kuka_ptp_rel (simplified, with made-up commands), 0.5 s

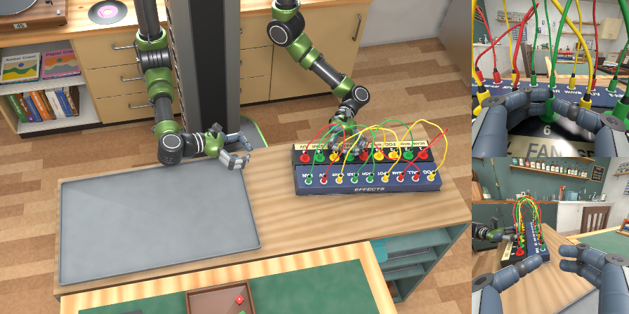R joints 8 -5 94 78 -104 -4, 489 -49 167, 56 82 -15, 83 -55 12, 22, tips 0 -20 129, 12 19 130, -12 19 131. L joints 35 -4 70 86 -88 -24, 532 278 66, 97 -24 -5, -25 -97 -5, 3, tips 0 9 126, 12 -10 130, -12 -12 131. Torso joints 637. Base. Camera 1238 -364 1269, -55 20 -81, 34 94 0

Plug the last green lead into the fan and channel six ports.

R: PTP_REL {A1 0.08, A2 -0.13, A3 0.21, A4 0.03, A5 -0.08, A6 0.00}
L: PTP_REL {A1 0.11, A2 -0.76, A3 2.85, A4 -0.11, A5 -0.24, A6 2.01}
L: GRIP(19.1)
L: SET_thumb({thumb_x 0.0, thumb_y 27.2, thumb_z 15.8})
L: SET_index({index_x 0.0, index_y -24.7, index_z 10.6})
L: SET_middle({middle_x 0.0, middle_y -24.6, middle_z 10.1})
